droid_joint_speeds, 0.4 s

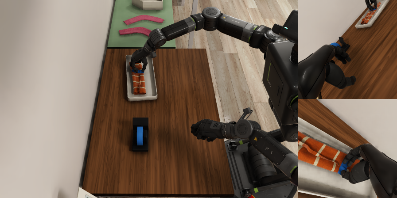R joints 102 43 -98 69 74 -56 38, 688 -316 32, -5 0 -100, 99 -10 -5, 17, tips 15 32 124, 24 64 126, 6 63 126, -10 40 66, -21 39 59. L joints 131 74 -121 137 58 -40 49, 441 186 103, 22 -15 -96, -83 50 -27, 43, tips 15 -18 124, 24 -75 125, 6 -76 125, -10 -40 66, -22 -39 59. Torso joints 180. Base. Camera 683 863 1078, -2 -68 -74, -100 5 -1

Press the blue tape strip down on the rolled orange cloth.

[-0.02, 0.15, -0.03, 0.30, -0.38, 0.19, 0.35, 0.80, 0.000, 0.000, 0.000, -0.002, -0.003, 0.000, 0.000, 0.000, 0.000, 0.000, 0.000, 0.000, 0.000, 0.000, 0.000, 0.00, 0.00, 0.00, 0.00, 0.00, 0.00, 0.00, 0.55, 0.000, 0.000, 0.000, 0.000, 0.000, 0.000, 0.000, 0.000, 0.000, 0.000, 0.000, 0.000, 0.000, 0.000, 0.000, 0.000, 0.000, 0.000, 0.000]
